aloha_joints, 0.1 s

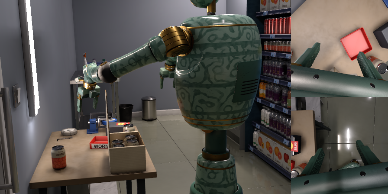R joints 73 41 -79 89 86 -98 101, 559 -261 1091, 32 -14 -94, -39 -92 1, 75. L joints 63 32 -61 61 81 -86 52, 620 291 1040, 31 -1 -95, 3 -100 2, 87. Torso joints 499. Base. Camera -954 1278 1417, 73 -66 -18, -67 -74 -4
[1.093, 0.553, -1.058, 1.071, 1.407, -1.506, 0.899, 0.79, 1.278, 0.709, -1.387, 1.548, 1.508, -1.705, 1.767, 0.68, 0.499, 0.000, 0.000, 0.000]

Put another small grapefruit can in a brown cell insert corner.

[1.054, 0.614, -1.036, 1.030, 1.387, -1.452, 0.870, 0.79, 1.278, 0.709, -1.387, 1.549, 1.508, -1.706, 1.768, 0.68, 0.499, 0.000, 0.000, 0.000]
